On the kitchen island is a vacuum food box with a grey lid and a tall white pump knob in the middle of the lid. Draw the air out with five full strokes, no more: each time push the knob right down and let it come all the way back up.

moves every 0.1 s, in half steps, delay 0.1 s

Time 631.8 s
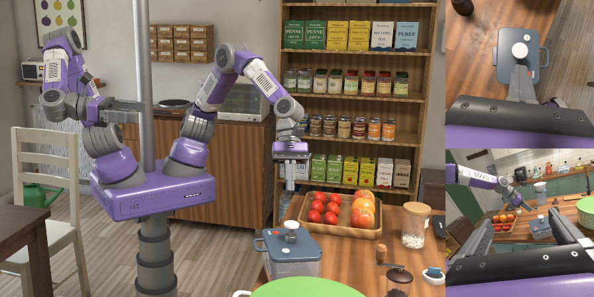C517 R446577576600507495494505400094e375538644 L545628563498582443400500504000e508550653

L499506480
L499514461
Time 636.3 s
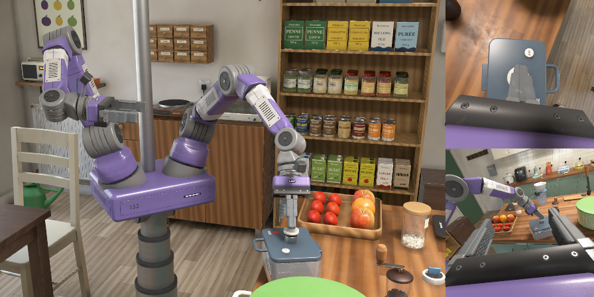C517 R446577576600507495494505400094e375538644 L545647546498582443400500504000e511565636

L500502500
L500484500
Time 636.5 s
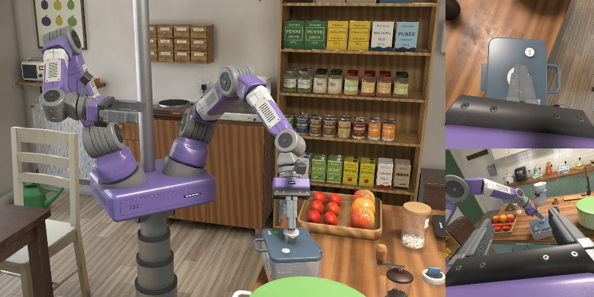C517 R446577576600507495494505400094e375538644 L545647546498582443400500504000e511565636

L500466500
L500462500
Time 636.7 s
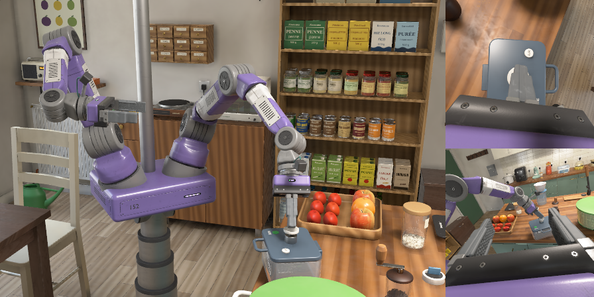C517 R446577576600507495494505400094e375538644 L545644546498582443400500504000e510563636

L500490500
L501522498
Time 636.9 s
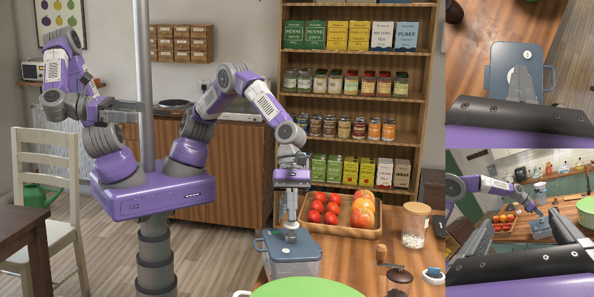C517 R446577576600507495494505400094e375538644 L545642546498582443400500504000e510563637

L501534498
L500532500
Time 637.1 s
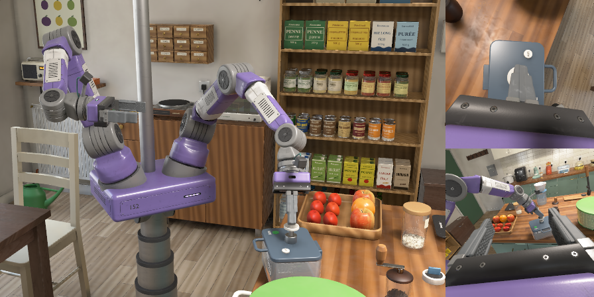C517 R446577576600507495494505400094e375538644 L545645546498582443400500504000e510564636

L500526500
L500520500
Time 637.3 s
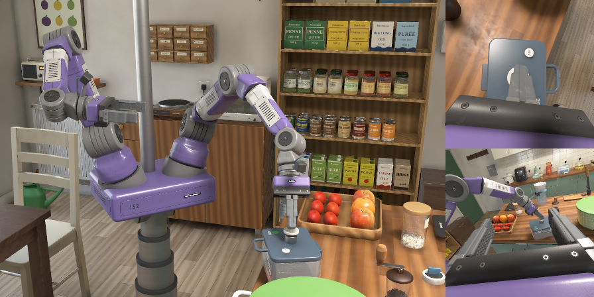C517 R446577576600507495494505400094e375538644 L545647546498582443400500504000e511565636

L500502500
L500484500
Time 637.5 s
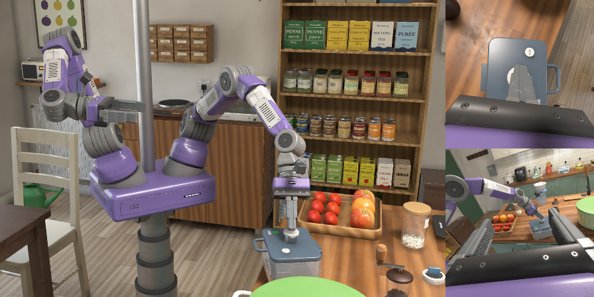C517 R446577576600507495494505400094e375538644 L545647546498582443400500504000e511565636

L500466500
L500458500
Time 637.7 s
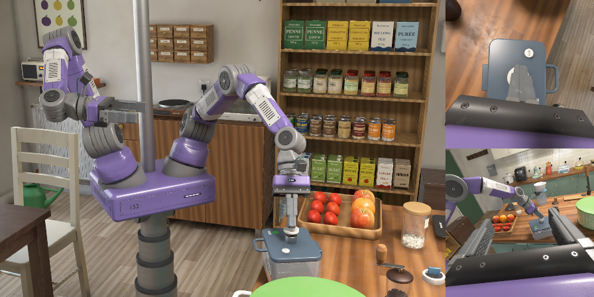C517 R446577576600507495494505400094e375538644 L545644546498582443400500504000e510563636

L500472500
hold
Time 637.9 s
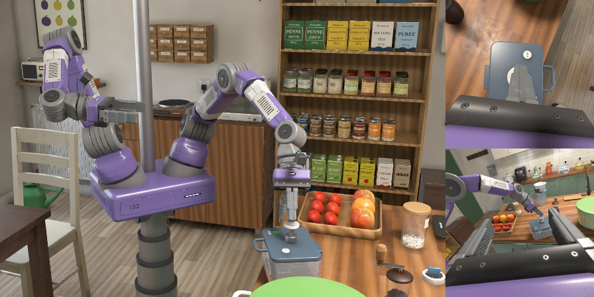C517 R446577576600507495494505400094e375538644 L545640546498582443400500504000e509562637

L501498498
hold
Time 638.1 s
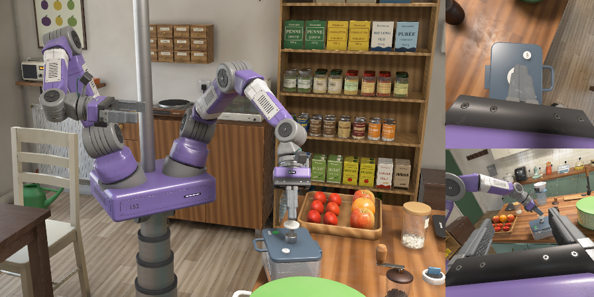C517 R446577576600507495494505400094e375538644 L545640546498582443400500504000e509562637

L500496500500500500540
L501478503500500500540
